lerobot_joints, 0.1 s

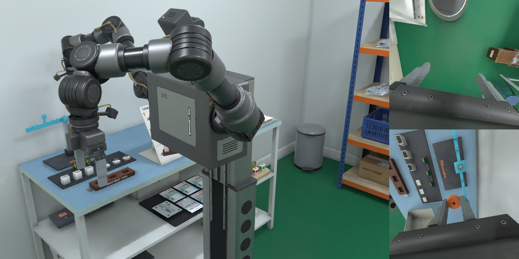R joints 21 123 -58 81 -62 35 -122, 160 -791 1093, -1 0 -100, 16 -99 0, 29. L joints 137 17 -126 88 -74 45 153, 550 204 1230, 0 0 -100, 0 100 0, 110. Torso joints 775. Base. Camera 906 1068 1703, -58 -73 -38, -78 63 -2
{"right_j1.pos": 20.9, "right_j2.pos": 123.1, "right_j3.pos": -58.1, "right_j4.pos": 81.4, "right_j5.pos": -61.6, "right_j6.pos": 35.1, "right_j7.pos": -121.6, "right_grip.pos": 26, "left_j1.pos": 137.1, "left_j2.pos": 16.9, "left_j3.pos": -125.9, "left_j4.pos": 87.7, "left_j5.pos": -73.7, "left_j6.pos": 45.2, "left_j7.pos": 152.8, "left_grip.pos": 100, "t1.pos": 775.4, "forward.pos": 0.0, "left.pos": 0.0, "turn_left.pos": 0.0}

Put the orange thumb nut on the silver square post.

{"right_j1.pos": 21.4, "right_j2.pos": 123.2, "right_j3.pos": -58.6, "right_j4.pos": 81.4, "right_j5.pos": -61.4, "right_j6.pos": 35.2, "right_j7.pos": -121.8, "right_grip.pos": 0, "left_j1.pos": 137.4, "left_j2.pos": 17.2, "left_j3.pos": -125.5, "left_j4.pos": 88.4, "left_j5.pos": -73.8, "left_j6.pos": 45.0, "left_j7.pos": 153.3, "left_grip.pos": 100, "t1.pos": 775.4, "forward.pos": 22.1, "left.pos": 0.1, "turn_left.pos": 0.3}
